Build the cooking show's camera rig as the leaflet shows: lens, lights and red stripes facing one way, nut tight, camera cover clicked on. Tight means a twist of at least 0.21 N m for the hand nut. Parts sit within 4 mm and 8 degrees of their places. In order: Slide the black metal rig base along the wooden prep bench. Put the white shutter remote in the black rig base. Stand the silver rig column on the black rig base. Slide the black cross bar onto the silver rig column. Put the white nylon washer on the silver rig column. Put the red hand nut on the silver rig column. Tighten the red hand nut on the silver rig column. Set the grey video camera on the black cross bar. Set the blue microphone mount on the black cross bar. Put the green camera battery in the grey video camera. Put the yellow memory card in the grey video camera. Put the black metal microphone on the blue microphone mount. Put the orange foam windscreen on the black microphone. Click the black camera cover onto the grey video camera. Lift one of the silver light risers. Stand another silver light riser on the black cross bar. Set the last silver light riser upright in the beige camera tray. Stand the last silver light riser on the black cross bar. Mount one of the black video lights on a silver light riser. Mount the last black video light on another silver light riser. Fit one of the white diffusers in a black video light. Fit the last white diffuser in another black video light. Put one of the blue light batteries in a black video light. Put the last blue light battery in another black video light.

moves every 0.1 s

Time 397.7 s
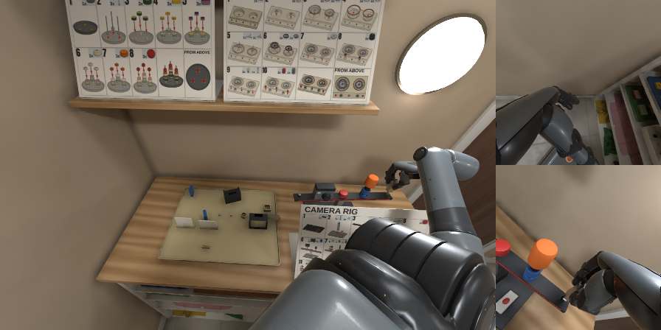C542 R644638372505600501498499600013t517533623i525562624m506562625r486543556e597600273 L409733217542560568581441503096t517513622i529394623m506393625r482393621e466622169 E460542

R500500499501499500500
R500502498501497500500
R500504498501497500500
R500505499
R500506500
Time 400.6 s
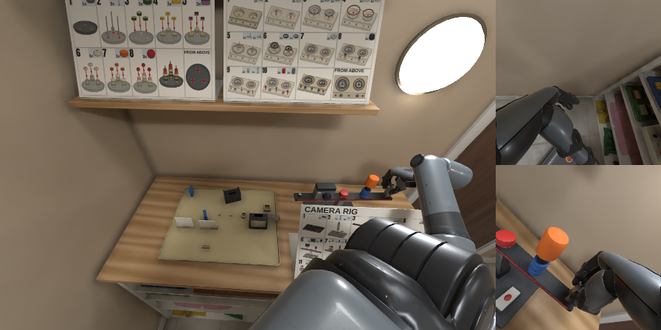C542 R644645372505600502494498600015t516532624i525563624m506562625r486543556e596602273 L409733217542560568581441503096t517513622i529394623m506393625r482393621e466622169 E460542

Rt500498500i500502500m500502500
Rt500498500i500502500m500503500
Rt500497500i500503500m500503500
Rt500494500i501506500m500506500r500498504
Rr500497506
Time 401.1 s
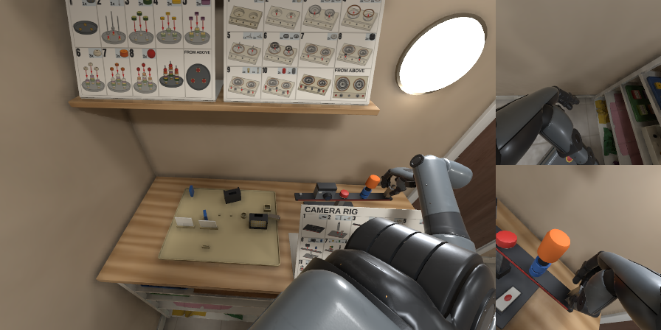C542 R644645372505600502494498600025t516527624i525568624m506568625r487542558e596602273 L409733217542560568581441503096t517513622i529394623m506393625r482393621e466622169 E460542

Rt500496500r500498507
Rr500499506
R500495500r500500504
R500487500r500500503
R500477500
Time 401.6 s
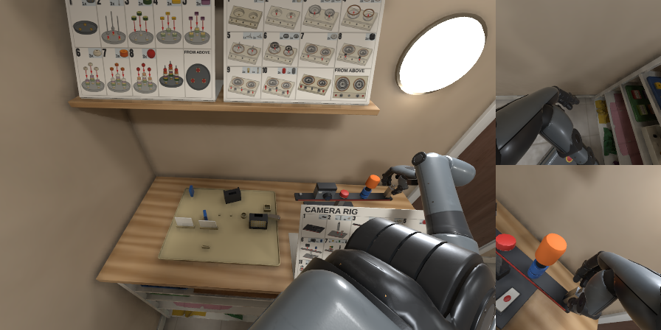C542 R644641371505600502494498600030t516524623i526570624m506570625r487540566e597601272 L409733217542560568581441503096t517513622i529394623m506393625r482393621e466622169 E460542

R499468499
R491462497500502500500
R477461495500504499500
R463468492500506498500t500498500i500501500m500501499
R453479491500508498500
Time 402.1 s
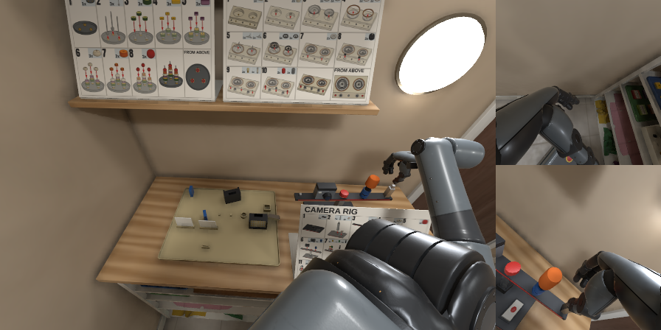C542 R632623369507600503502497600031t516523623i526570624m506570624r487540566e597601266 L409733217542560568581441503096t517513622i529394623m506393625r482393621e466622169 E460542

R448490490499509498500m500501500
R446498491499509498500
R445504492499509498500
R445508494499509498500
R446510497499509498500
